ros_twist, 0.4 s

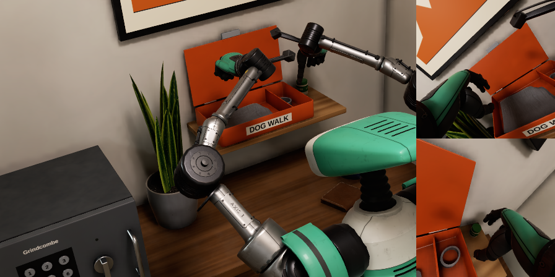R 681 -273 333, 31 0 -95, 61 -77 20, 72, tips 15 3 124, 24 90 125, 6 91 125, -10 40 66, -21 39 59. L 621 12 404, 49 -3 -87, -87 7 -49, 34, tips 15 -22 124, 24 -71 125, 6 -71 126, -10 -40 66, -21 -39 60. Base. Camera -691 766 1075, 78 -39 -48, -50 -86 -11

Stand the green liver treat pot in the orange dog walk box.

right_twist: {linear: {x: 0.078, y: -0.058, z: -0.055}, angular: {x: 0.03, y: 0.01, z: -0.38}}
right_gripper: {position: 0.072}
right_thumb: {thumb_x: 0.000, thumb_y: 0.000, thumb_z: 0.000}
right_index: {index_x: 0.000, index_y: 0.000, index_z: 0.000}
right_middle: {middle_x: 0.000, middle_y: -0.003, middle_z: 0.000}
right_ring: {ring_x: 0.000, ring_y: 0.000, ring_z: 0.000}
right_little: {little_x: 0.000, little_y: 0.000, little_z: 0.000}
left_twist: {linear: {x: 0.000, y: 0.000, z: 0.000}, angular: {x: 0.00, y: 0.00, z: 0.00}}
left_gripper: {position: 0.034}
left_thumb: {thumb_x: 0.000, thumb_y: 0.000, thumb_z: 0.000}
left_index: {index_x: 0.000, index_y: 0.000, index_z: 0.000}
left_middle: {middle_x: 0.000, middle_y: 0.000, middle_z: 0.000}
left_ring: {ring_x: 0.000, ring_y: 0.000, ring_z: 0.000}
left_little: {little_x: 0.000, little_y: 0.000, little_z: 0.000}
cmd_vel: {linear: {x: 0.000, y: 0.000}, angular: {z: 0.000}}
